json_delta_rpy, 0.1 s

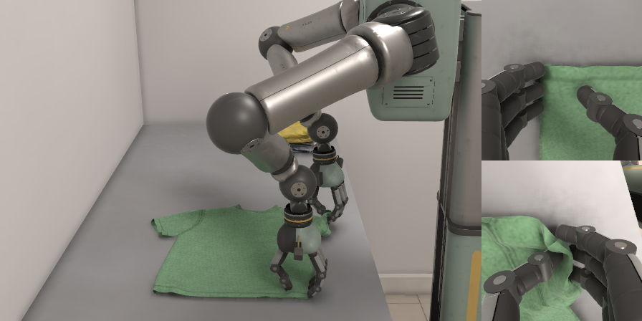R 201 -160 37, -8 2 -100, -94 34 8, 2, tips 0 -7 142, 23 4 145, 0 13 147, -23 7 145. L 259 179 24, -2 -1 -100, 100 -3 -2, 33, tips 0 25 144, 23 -25 146, 0 -25 146, -23 -25 146. Base. Camera 196 1463 763, 13 -93 -33, -99 -13 -3

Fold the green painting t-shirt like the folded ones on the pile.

{"right": {"grip": 0.00}, "left": {"position": {"x": 0.4, "y": 0.1, "z": -0.9}, "grip": 0.27}}
